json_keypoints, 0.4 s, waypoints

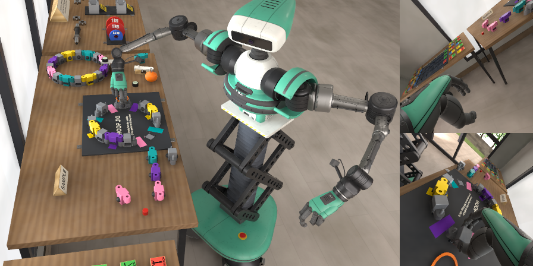R 340 -539 55, -1 -1 -100, 50 87 -1, 30, tips 15 23 124, 24 68 126, 6 69 125, -10 43 56, -22 42 51. L 307 538 136, 1 -2 -100, -91 41 -2, 44, tips 16 -17 124, 24 -76 125, 7 -77 125, -10 -40 66, -21 -39 60. Base. Camera 1256 894 1187, -57 -55 -62, -74 67 8
{"right": {"points": [340.6, -538.2, 174.5, 327.4, -560.9, 54.7, 352.5, -517.1, 54.3], "thumb": [15.2, 23.1, 124.2], "index": [23.7, 68.5, 125.8], "middle": [6.4, 68.6, 125.3], "ring": [-10.0, 43.3, 55.8], "little": [-21.8, 41.6, 50.6]}, "left": {"points": [305.4, 540.4, 256.4, 277.4, 551.5, 135.9, 335.9, 525.3, 137.0], "thumb": [15.6, -17.0, 124.2], "index": [24.2, -75.7, 125.3], "middle": [6.7, -76.5, 125.4], "ring": [-10.0, -40.2, 65.8], "little": [-21.1, -39.1, 60.0]}, "base": [0.0, 0.0, 0.000]}

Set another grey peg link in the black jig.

{"right": {"points": [340.8, -538.3, 175.2, 325.7, -564.0, 55.5, 354.2, -514.2, 54.9], "thumb": [15.1, 18.7, 124.5], "index": [24.0, 71.4, 125.8], "middle": [6.3, 71.4, 125.4], "ring": [-10.3, 42.7, 56.0], "little": [-21.0, 40.8, 51.3]}, "left": {"points": [306.1, 539.8, 256.5, 278.2, 550.9, 136.0, 336.3, 524.9, 137.0], "thumb": [16.1, -16.5, 124.2], "index": [24.7, -75.5, 125.3], "ring": [-10.1, -40.2, 65.4], "little": [-20.8, -39.0, 60.0]}}
